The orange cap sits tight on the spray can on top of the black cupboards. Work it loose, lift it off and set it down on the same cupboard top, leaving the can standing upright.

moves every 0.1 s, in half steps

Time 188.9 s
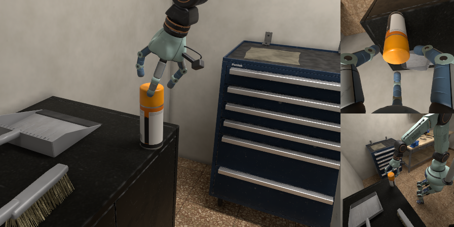C525 R490565447471593521411482458082t500450647i542524646m458524646e579472389

R488564510486500481500t500499500i502501500m498501500
R493558506492500488500t500504500i497498500m503498500
R499548502
R502530499i498499500m502499500
R502512499500500500500
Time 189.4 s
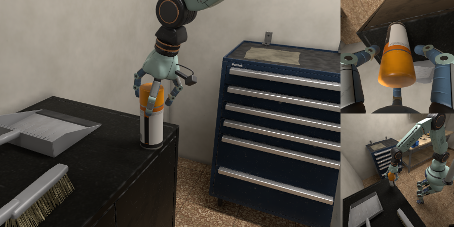C525 R490577448478596517410486458079t500452647i541524646m459524646e569478396

R500502500
Rt500501500i499499500m501499500
Rt500507500i495497500m505497500
Rt500509499i489493499m511493499
Rt500505500i496498500m504498500
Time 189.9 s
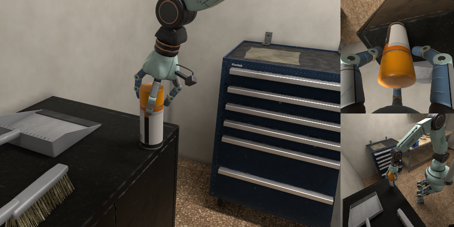C525 R489577448478596516410486458065t500459646i535520646m464520646e569478396

Rt500505500i496498500m499500500
Rt500509498i489494497m512493497
Rt500521494i474485490m528484490
Rt500530488i463478480m541477479
Rt500529489i465480482m537479481
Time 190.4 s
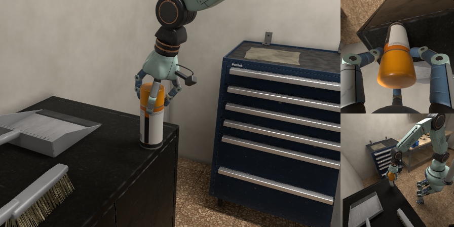C525 R489577448478596516410486458060t500462646i532518646m467519646e569478396

R500504500501500502500t500526490i468482485m533481484
R498510501504500505500t500523492i471484487m530482487
R498514501507500508500t500521493i473485489m528483489
R498516501507500510500t500520494i475486490m527484489
R497518503508500512500
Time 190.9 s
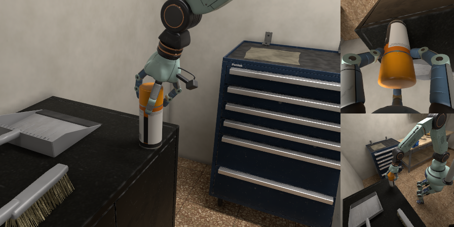C525 R489578448473594520411483458060t500463645i531519645m465520647e570477395

R497520503507500510500
R496516501504502507500
R496514501
R497508503501500502500t500520494i475483490m530483487
R496500501500500500500i476484491m529483488
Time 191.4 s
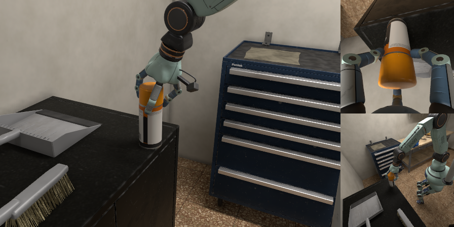C525 R489578448470593522411482457060t500463645i531520645m465520647e571476394

R496498501500500500500t500510498i488492497m514492496
Rt500500499i499500500m499500500
R500500500501500502500t500498500i501502500m498501500
Rt500497500i503503500m497502500
Rt500493501i508504501m495503500
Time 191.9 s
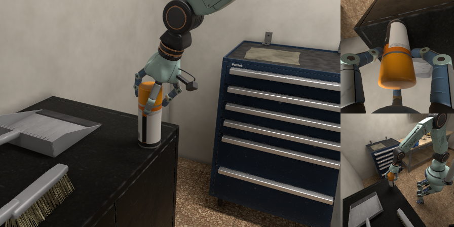C525 R489578448470593522411482458067t500460645i533522645m461522647e571476394

Rt500492501i509503501
Ri506501501m496502499
hold
Ri501500500m500500499
Rm501499500
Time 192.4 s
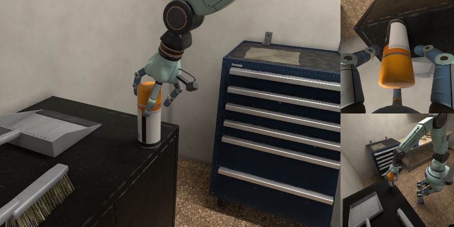C525 R489578448470593522411481457080t500452646i540524646m457525646e571476394

hold
hold
R497490503496500495500
R495478504493500490500m501500500
R495474504490500488500
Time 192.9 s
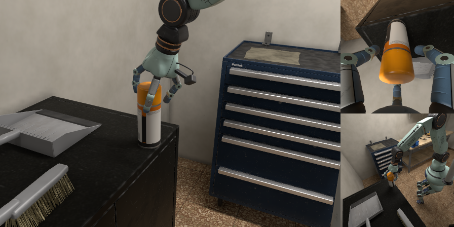C525 R488575448475595519411484458080t500452646i541524646m458524646e570477395

R495474504490500488500i500499500
R497480503493500490500t500508499i490493499m511494499
R498488501t500503500i498498500m503498500
R498494501499500498500t500513498i485491497m515491497
Rt500498501i503502501m497501501
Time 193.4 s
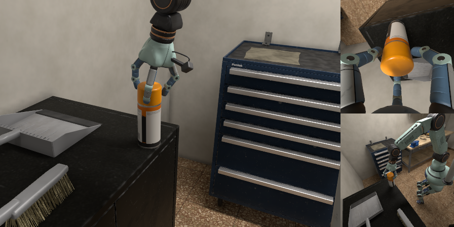C525 R488571449480597515410488459063t500460646i533519645m466520646e568478396

hold
Rt500504500i495497500m505497500
Rt500519496i477487493m524487493
Rt500531490i463479483m537479483
Rt500531487i463479479m538478479
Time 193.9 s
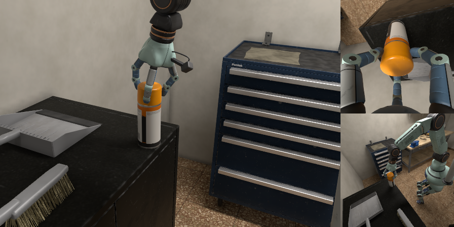C525 R488571449480597515410488459060t500462646i532519646m467519646e568478396

Rt500531488m537479480
R500494500t500530488
R500486500i464478480
R500480500
R500478500
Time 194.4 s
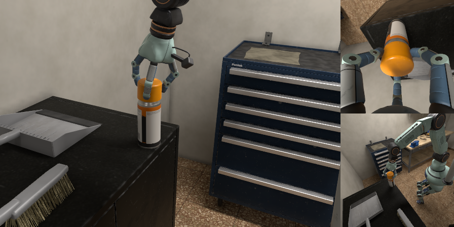C525 R488567449480597515410488459059t500462646i532519646m467519646e569478396

R500486500
hold
hold
R498474499499496498500
R489452493499494498500
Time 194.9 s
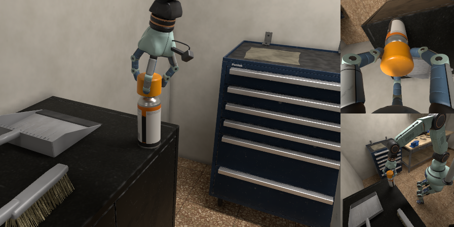C525 R487562449481597514410488457059t500462646i532519646m467519646e569477395

R467456474499492498500
R446476458499490498500
R428502446499490496500
R422526442499490496500
R427546444498488499500
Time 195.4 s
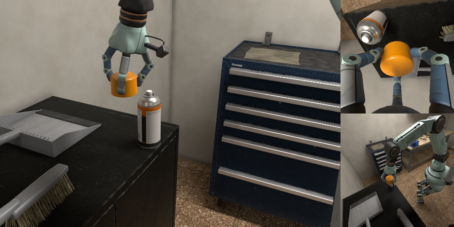C525 R470562436483598512414491449059t500462646i532519646m467519646e560481393

R435562450498488499500
R449578461499488498500
R459590468499488498500
R470594477499490498500
R481592487499492498500
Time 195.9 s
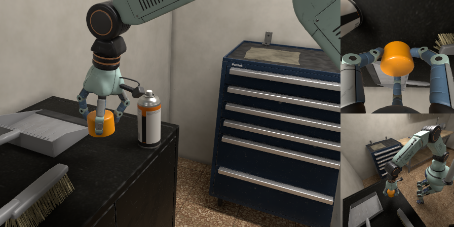C525 R458585427484598509420493441059t500462646i532519646m467519646e546492394

R491584492
R496572495
R498558499
R498546501
R500532500
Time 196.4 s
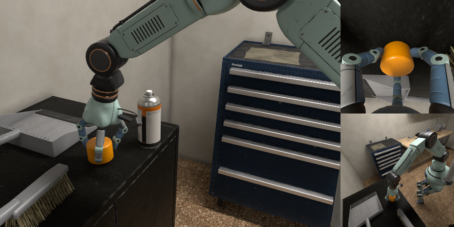C525 R457602426485598509421493440059t500462646i532519646m467519646e540499395

R502518499
R502510499
R500506500
hold
hold
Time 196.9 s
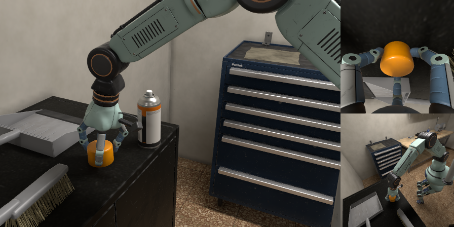C525 R457604426484598509421492440059t500462646i532519646m468519645e539500396

Rt500516496i480487493m520488494
Rt500501500i499500500m500500501
Rt500498500i502501500m498501500
Rt500496500i503502500m497502500
Rt500493500i507504500m494504500
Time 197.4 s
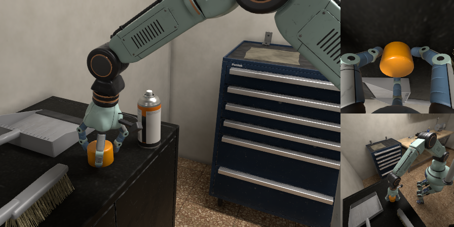C525 R457604426484598509421492440066t500458646i535520646m465520646e539500396

R500502500t500492500i508504500m493504500
Rt500496500i506503500m495503500
Ri502501500m498501500
R502486499501500504500t500490500i510505500m491505500
R504464499502500508500t500483501i515509501m485509501
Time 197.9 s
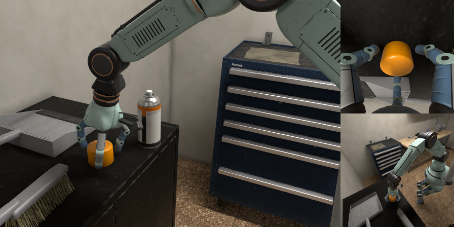C525 R457602426482598509421491440088t500448646i545526646m455526646e540499396

R505440496504500513500t500485500
R510424493507500517500i508505500
R515418487508500519500
R520418482508500519500t500499500
R525422480508500519500
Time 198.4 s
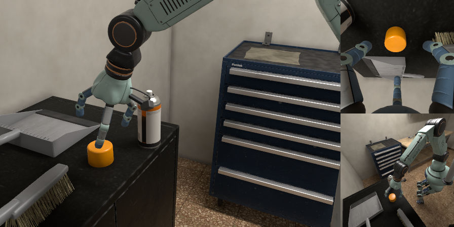C525 R460583423468594515423483439113t500436646i556532647m445532647e554484390

R531426476506500519500
R531430472506500519500
R533436469507500517500
R533448471507500517500
R530458474508500519500
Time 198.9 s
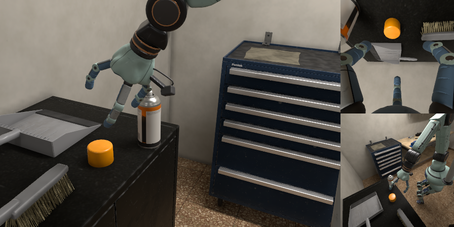C525 R469563415450584522427473437113t500435647i556532647m444532647e574472383

R520470484505500515500
R508488493
hold
hold
hold
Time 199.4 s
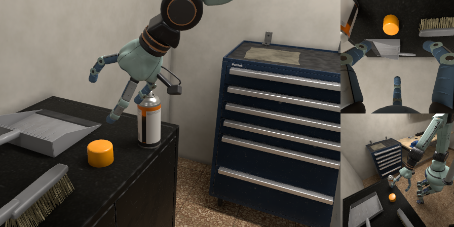C525 R471561413446581523429470437113t500435647i556532647m444532647e580469381

hold
hold
hold
hold
hold
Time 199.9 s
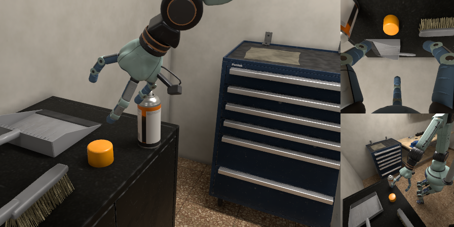C525 R471561413446581523429470437113t500435647i556532647m444532647e580470381

hold
hold
hold
hold
hold
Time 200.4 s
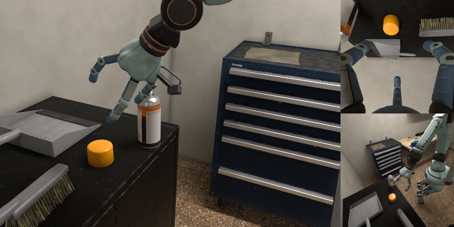C525 R471561413446581523429470437113t500435647i556532647m444532647e580470381

hold
hold
hold
hold
hold
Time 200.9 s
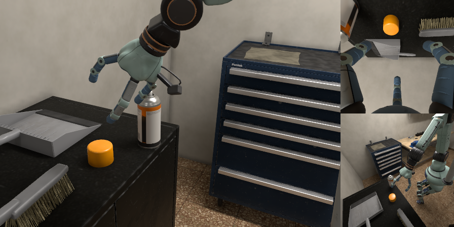C525 R471561413446581523429470437113t500435647i556532647m444532647e580470381

done
